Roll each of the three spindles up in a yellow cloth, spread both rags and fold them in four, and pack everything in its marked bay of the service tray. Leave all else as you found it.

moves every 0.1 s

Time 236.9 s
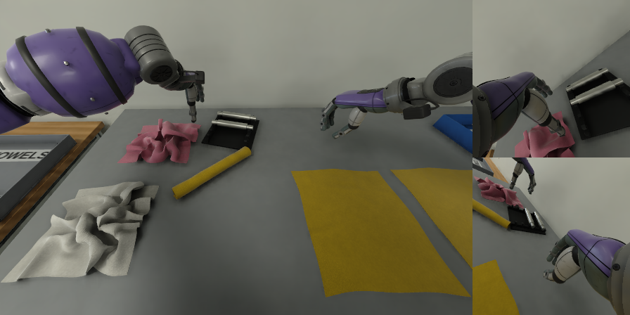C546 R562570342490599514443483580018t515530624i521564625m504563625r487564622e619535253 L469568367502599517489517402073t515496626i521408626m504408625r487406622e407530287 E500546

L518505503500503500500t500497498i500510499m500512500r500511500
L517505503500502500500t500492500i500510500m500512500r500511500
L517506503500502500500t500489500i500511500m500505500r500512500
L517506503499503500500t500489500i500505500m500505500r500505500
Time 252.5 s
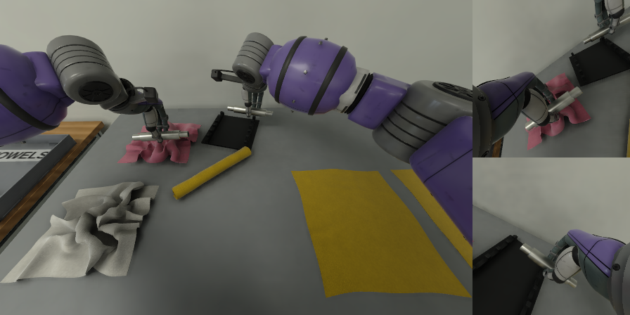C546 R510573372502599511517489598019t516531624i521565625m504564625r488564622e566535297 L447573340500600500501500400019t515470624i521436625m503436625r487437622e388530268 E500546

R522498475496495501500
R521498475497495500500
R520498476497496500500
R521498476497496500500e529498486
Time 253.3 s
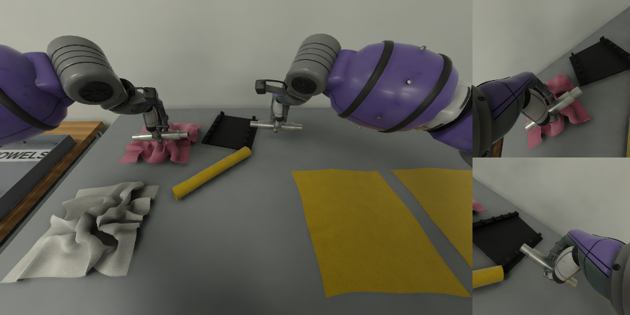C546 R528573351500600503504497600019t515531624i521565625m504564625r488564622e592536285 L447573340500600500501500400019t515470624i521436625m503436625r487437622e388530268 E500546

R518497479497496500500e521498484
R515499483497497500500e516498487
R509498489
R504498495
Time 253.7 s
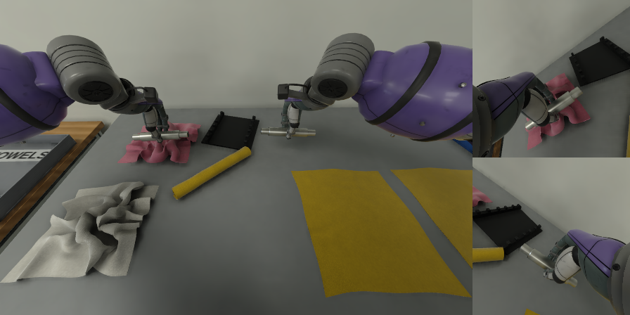C546 R534573344500600500499500600019t515531624i521565625m504564625r488564622e599535280 L447573340500600500501500400019t515470624i521436625m504436625r487436623e388530268 E500546

hold
hold
hold
B499499500
B498497500
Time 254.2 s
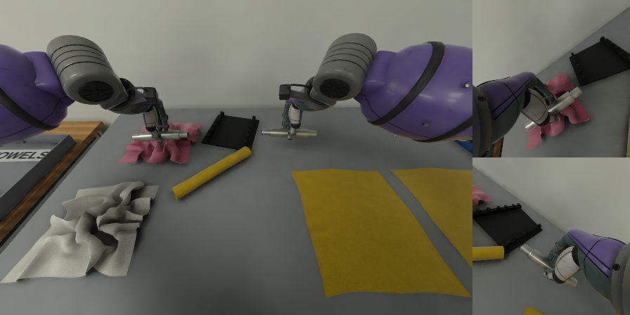C546 R535573343500600500499500600019t515531624i521565625m504564625r488564622e599536279 L447573340500600500501500400019t515470624i521436625m504436625r487436623e388530268 E500546

B496494500
B494491500
B492487500
B489484500
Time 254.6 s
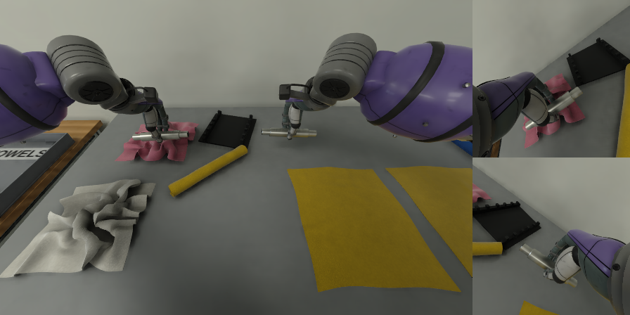C546 R535573343500600500499500600019t515531624i521565625m504564625r488564622e600535279 L447573340500600500501500400019t515470624i521436625m504436625r487436623e389530268 E500546

B488481500
B486478500
B484475501
B482473501
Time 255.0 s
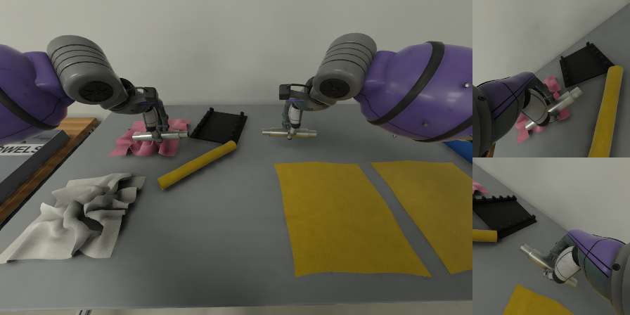C546 R535573343500600500499500600019t515531624i521565625m504564625r488564622e601535278 L447573340500600500501500400019t515470624i521436625m504436625r487436623e389530267 E500546

B481471500
Rt499526490m500490496r500496499 B480468500
B479467500
B477465501
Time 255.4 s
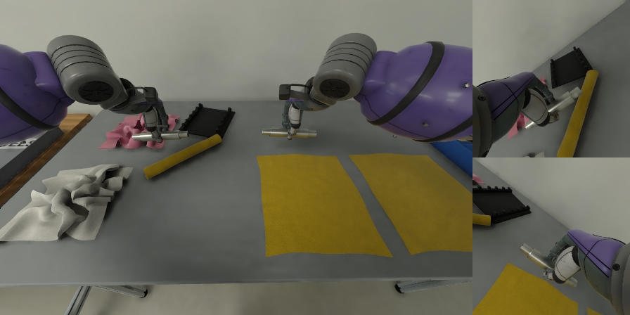C546 R535573343500600500499500600019t515531624i521565625m504564625r488564622e601536278 L447573340500600500501500400019t515470624i521436625m504436625r487436623e390530267 E500546

B476464500
B476462500
B475460500
B474459501
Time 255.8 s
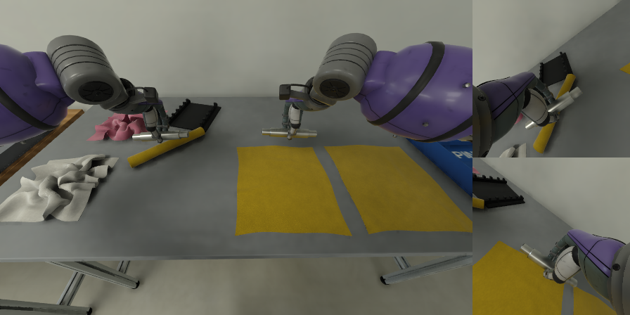C546 R535573343500600500499500600019t515530624i521565625m503564625r487564622e602536278 L447573340500600500501500400019t514470624i521436625m504436625r487436623e390530267 E500546

B474459501
B474459501
B474460500
B474460500
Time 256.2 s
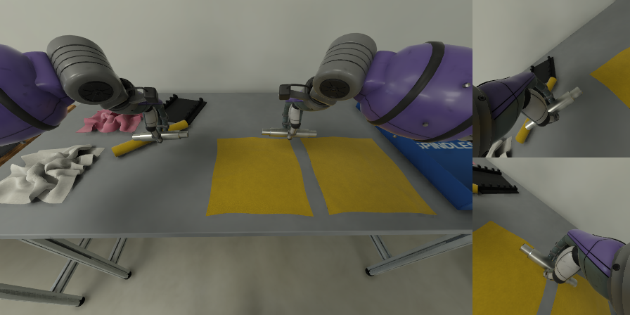C546 R535573343500600500499500600019t515530624i521565625m503564625r487564622e602536278 L447573340500600500501500400019t514470624i521436625m504436625r487436623e390530267 E500546

B474460500
B475462501
B476464500
B478465500
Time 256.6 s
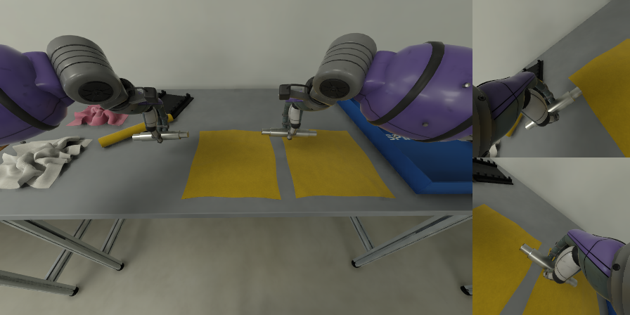C546 R535573344500600500499500600019t515530624i521565625m503564625r487564622e599536280 L447573340500600500501500400019t515470624i521436625m504436625r487436623e387530268 E500546

B478465500
B479467501
B480469501
B483473500
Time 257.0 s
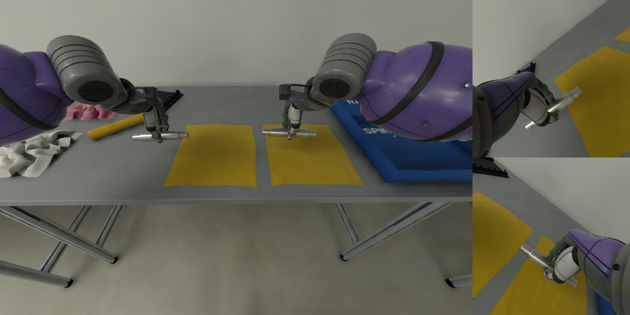C546 R534573344500600500499500600019t515530624i521565625m503564625r487564622e600536279 L447573340500600500501500400019t515470624i521436625m504436625r487436623e389530267 E500546

B484475500
B486478500
B487480500
B489484500
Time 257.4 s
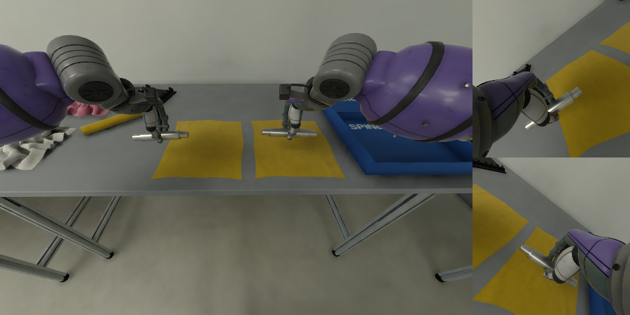C546 R535573343500600500499500600019t515530624i521565625m503564625r487564622e600536279 L447573340500600500501500400019t514470624i521436625m504436625r487436623e389530268 E500546

B491486500
B493489500
B496493500
B498496500
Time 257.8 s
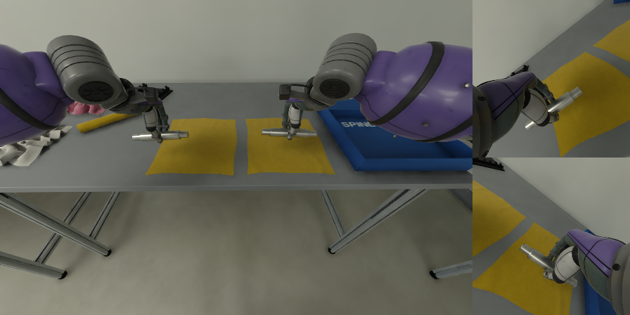C546 R535573344500600500499500600019t515530624i521565625m503564625r487564622e599536280 L447573340500600500501500400019t515470624i521436625m504436625r487436623e387530268 E500546

Lt501473490r501505499
hold
hold
hold
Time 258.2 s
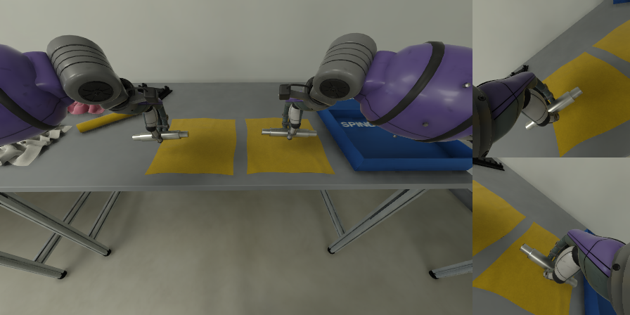C546 R535573343500600500499500600019t515530624i521565625m503564625r487564622e599536279 L447573340500600500501500400019t515470624i521436625m504436625r487437623e388530268 E500546

R501500500 L503500501
R501503501 L507503502
R502506502 L512506503
R502507503 L515507505
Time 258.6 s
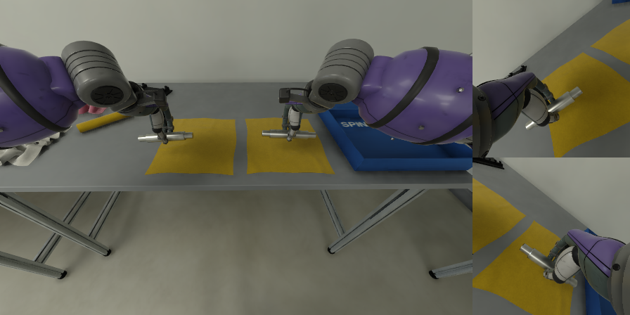C546 R535575344500600500499500600019t515530624i521565625m503564625r487564622e599536279 L451575341500600500501500400019t515470624i521436625m504436625r487437623e389531270 E500546

R503507504 L516507505
R503508504 L516507505
R503508503 L516508505
R502508503 L516509506
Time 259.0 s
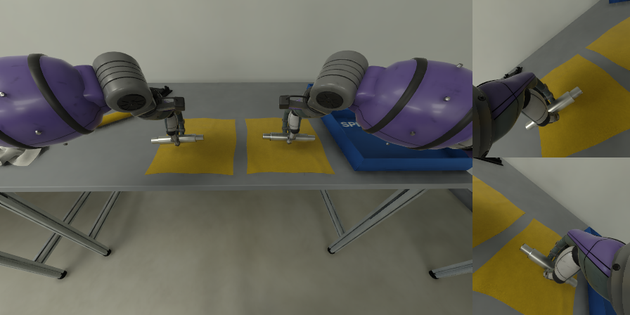C546 R536579346500600500499500600019t515530624i521565625m503564625r487564622e599538279 L457579344500600500501500400019t515470624i521436625m504436625r487437623e394533276 E500546

R503508503 L516508506
R503508503 L516507505
R503508503 L515509504500501500500
R501509502 L512510504
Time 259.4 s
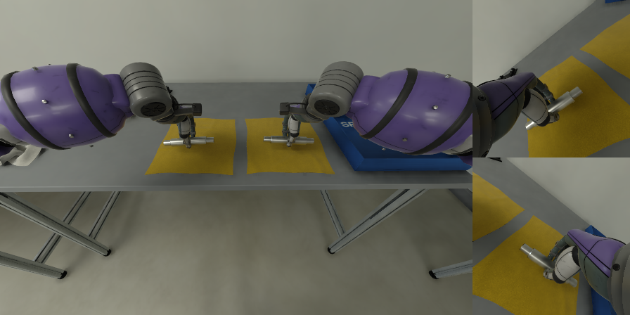C546 R537583347500600500499500600019t515530624i521565625m503564625r487564622e599540279 L463583346500600500501500400019t515470624i521436625m504436625r487437623e399535280 E500546

R501512501 L508513503e506503505
R500514501 L504514501501500500500
R500513500 L502512500
R500509499 L500509499
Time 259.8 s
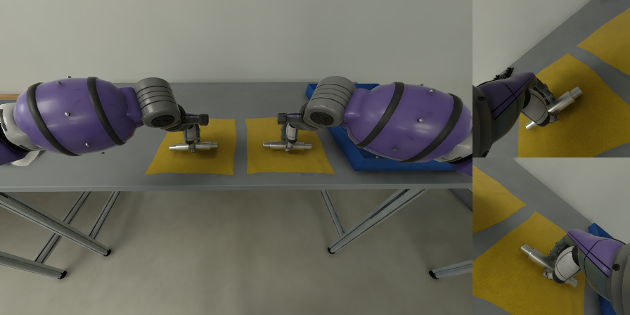C546 R537590348500600500499500600019t515530624i521565625m503564625r487564622e599543278 L466590347500600500500500400019t515470624i521436625m504436625r487437623e401537282 E500546

R500505499
R500500500
L500498500
hold
hold
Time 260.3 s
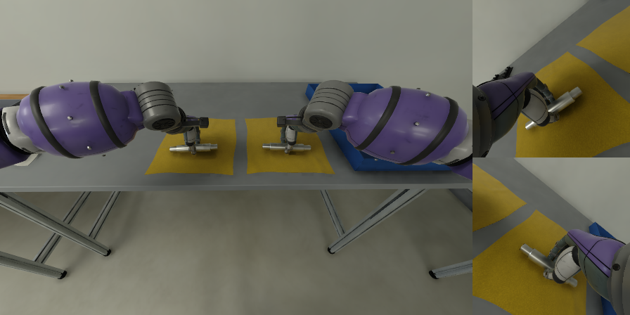C546 R537591348500600500499500600019t515530624i521565625m503564625r487564622e599544278 L465591347500600500500500400019t515470624i521436625m504436625r487437623e401538281 E500546

R500500499 L500500499
R500502499 L500502499
hold
hold
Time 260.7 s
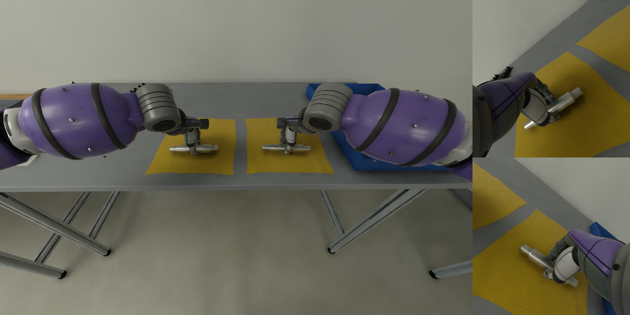C546 R537591348500600500499500600019t515530624i521565625m503564625r487564622e599544278 L465591347500600500500500400019t515470624i521436625m504436625r487437623e401539282 E500546

hold
R500500500t499514496i500493498m501495498r500498500 L500501500t500486496i500509497m500504498r500503499
Rt500501500i500499500m500499500r500499500 Lt500501500i500501500m500501500r500501500
Rt500499500i500501500m500501500r500501500 Li500499500m500499500r500499500
Rt500499500i500502500m500502500r500502500 Lt500501499i500498500m500498500r500497500
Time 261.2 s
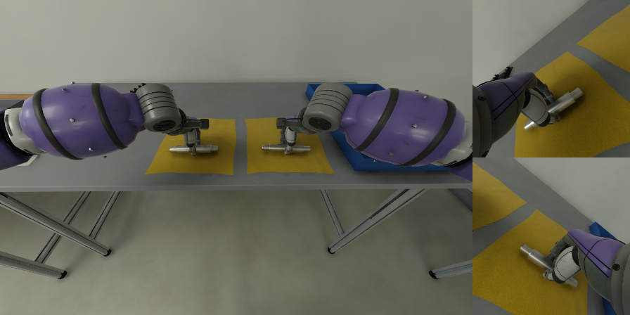C546 R537591348500600500499500600022t515528625i521566625m503565626r487564622e599544278 L465591347500600501500501400022t515473625i521436626m504436625r487437623e401539282 E500546

Rt500499500i500502500m500503500r500503500 Lt500501500i500497500m500497500r500497500
Rt500498499i500503500m500503500r500504500 Lt500502500i500497500m500496500r500496500
Rt500493499i500506500m500506500r500507500 Lt500506500i500493500m500493500r500491499
Rt500494500 Lt500505500i500495500m500495500r500493499
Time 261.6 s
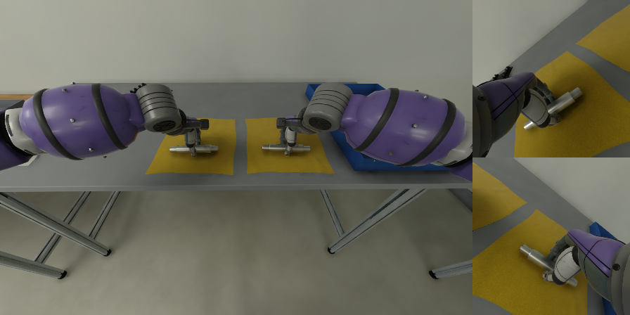C546 R537591348500600500499500600028t515525624i521569625m503569625r487569622e599544278 L465592347500600500500500400029t515476625i521431625m504431625r487431623e401539282 E500546

Rt500496500i500502500 Lt500503500r500496499
hold
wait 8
R500500501
hold
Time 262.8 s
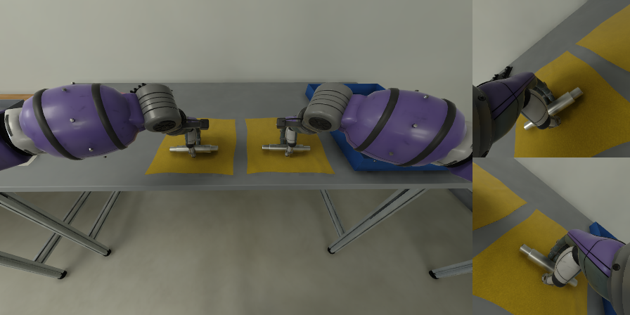C546 R537591348500600500499500600035t515521624i521572625m503572625r487573622e599544278 L465592347500600500500500400035t515479625i521428626m504428625r487427622e401539282 E500546

hold
hold
R500495500 L500494500
R500489500e501491501 L500488500
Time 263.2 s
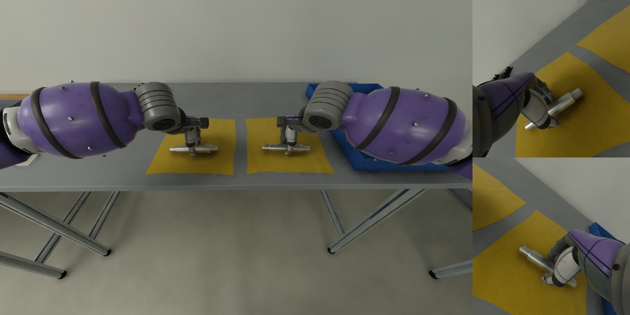C546 R537590348500600500499500600035t515521624i521571625m503572625r487573622e599544278 L466590347500600500500500400035t515479625i521428626m504428625r487427622e401539282 E500546

R500486500 L500486500
R500486500 L500486500
R500486500 L500486500
R500487500 L500487500
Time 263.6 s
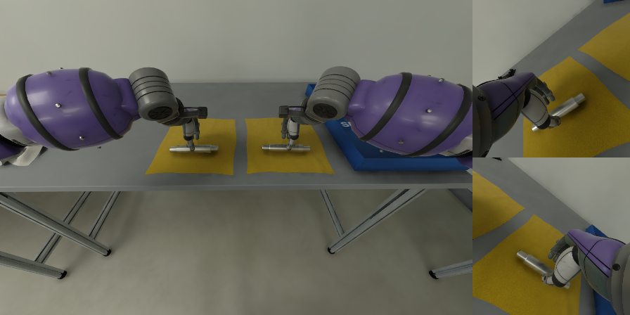C546 R537584348500600500499500600035t515521624i521571625m503572625r487573622e599541279 L466584347500600500500500400035t515479625i521428626m504428625r487427622e401536282 E500546

R500492500 L500492500
hold
L500500500
R500500500
R499499499t500503500i500499500m501497500r500496500 Lt500496500i500503500m500503500r500503500
R496497497t500504500m501499500 L496498498500501500500t500494499m500501500r500504500
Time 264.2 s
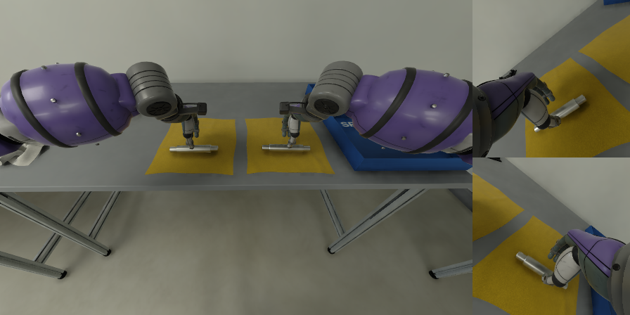C546 R537583348500600500499500600034t515522624i521571625m504572625r487572622e599540279 L465583347500600500500500400034t515478625i521429626m504429625r487428622e401535282 E500546

R491494495500499500500t501512498i500495499m500496499 L491495496t501485497i500508498m500504499
R483492491500497500500t500502500i500497500m500498500 L487493494500502500500t500497500i500502500m500501500
R477492489500497500500t500508498i500496499m500496499 L485493492500503500500t501492498i500505499m500503499e485493487
R474495490500497500500t499496501i500501501m500499500 L485496492500504500500t499507502i500497501m500500501
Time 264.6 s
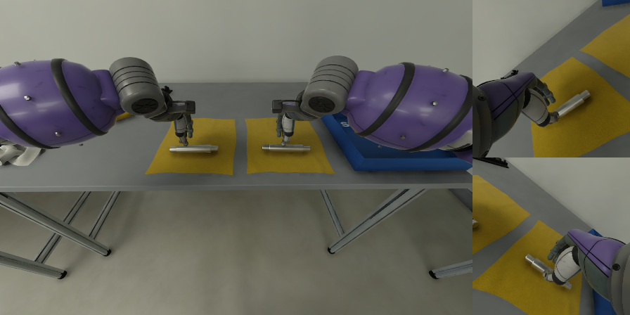C546 R531580345500600500496500600023t516529623i521567625m504568625r487569622e597539281 L461580345500600500497500400021t516469623i521434625m504432625r487431622e396533278 E500546

R473498492500497500500 L487499493500503500500
R471500493500497500500e484499512 L488500493500503500500
R470501493500497500500e482498513 L488501492500503500500t500502500i500499500
R470501493501497500500m500501500 L488501492500503500500
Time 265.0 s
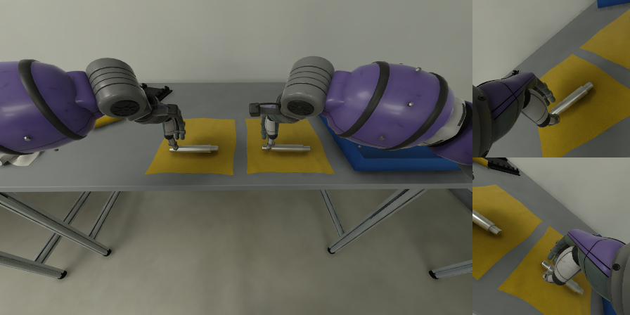C546 R519579341500600500492500600027t515526624i521569625m504568625r487569622e591539286 L455580341500600501493501400028t515475625i521432625m504432626r487431622e391533273 E500546

R471502493 L488501492500502500500
R472501494500498500500 L489500494500502500500
R472501494500497500500 L489501493500503500500
R471501494500497500500 L488501493500503500500
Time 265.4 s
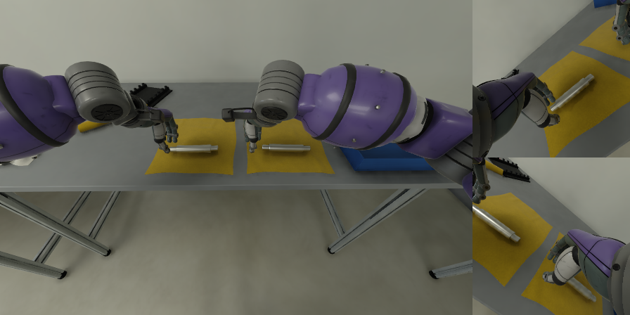C546 R507580339500600501488499599028t515526624i521569625m504568625r487569622e582540291 L451580338500600501489501401027t515474624i521432625m504432626r487431622e387533267 E500546

R471502493500497500500 L488500493500502500500
R471502493501497500500e478499509 L488501493500502500500
R471502493501497500500e477497509 L489501493501503500500
R473503493 L490504493500503500500
